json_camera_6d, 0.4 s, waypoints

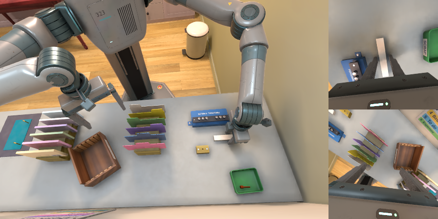R -217 23 595, 10 46 88, -85 49 -16, 128. L 313 133 771, 10 46 88, 3 88 -47, 44. Base. Camera 789, -10 -46 -88
{"right": {"position": [-0.217, 0.023, 0.595], "rotation": [0.510, 0.739, -0.439, -0.854, 0.495, -0.160], "gripper": 0.128}, "left": {"position": [0.313, 0.133, 0.771], "rotation": [0.994, -0.077, -0.077, 0.032, 0.884, -0.467], "gripper": 0.044}, "base": [0.000, 0.000, 0.000]}

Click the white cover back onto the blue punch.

{"right": {"position": [-0.216, 0.023, 0.594], "rotation": [0.510, 0.739, -0.440, -0.854, 0.495, -0.160], "gripper": 0.128}, "left": {"position": [0.313, 0.133, 0.771], "rotation": [0.995, -0.073, -0.070, 0.033, 0.887, -0.461], "gripper": 0.014}, "base": [0.000, 0.000, 0.000]}
